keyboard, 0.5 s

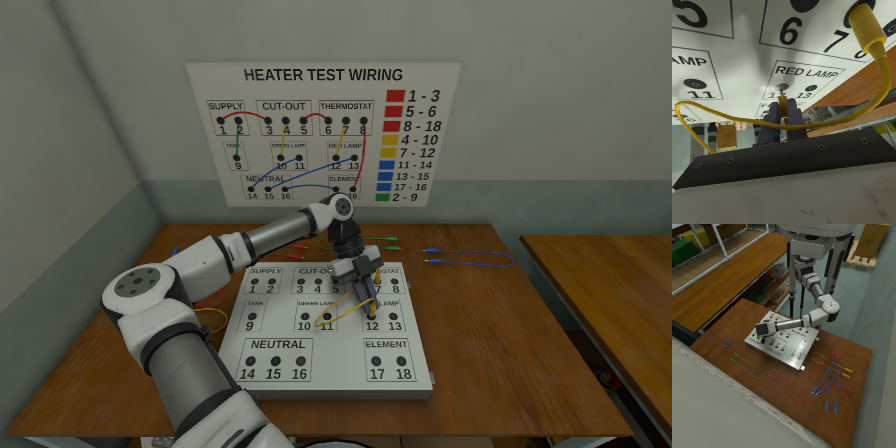R 75 524 360, 35 76 -56, 86 -3 50, 11. Base. Head 0 39. Camera 611, 0 63 78, 100 0 0

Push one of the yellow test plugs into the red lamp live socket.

> d3 r2 s4 x11
